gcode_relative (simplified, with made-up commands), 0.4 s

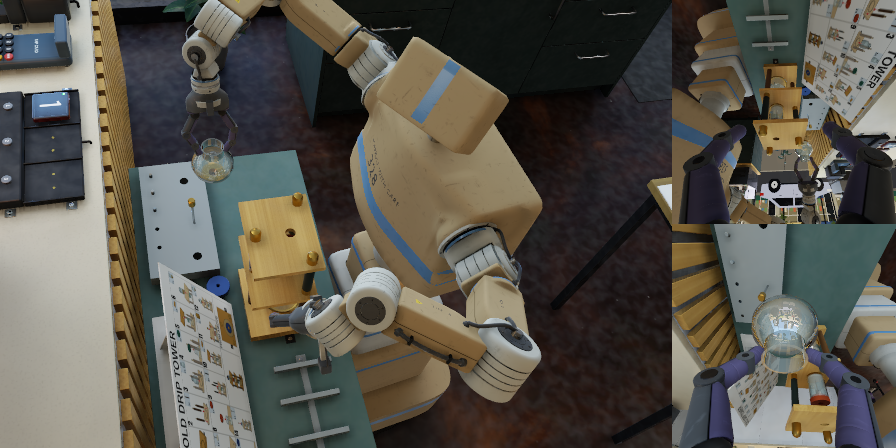R 411 -265 285, 3 34 -94, -100 7 -1, 45, tips 0 -30 146, 0 31 146. L 368 232 397, -5 -50 -86, 99 -10 0, 90, tips 0 54 146, 0 -53 147. Base. Camera 614 665 1436, -29 -47 -83, -93 35 13

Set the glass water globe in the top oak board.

T1 G91 G1 X-32.5 Y62.2 Z64.3 A0.0 B0.1 C3.6 S30.6
T2 G91 G1 X0.0 Y0.4 Z-0.1 A0.0 B0.0 C0.0 S90.5
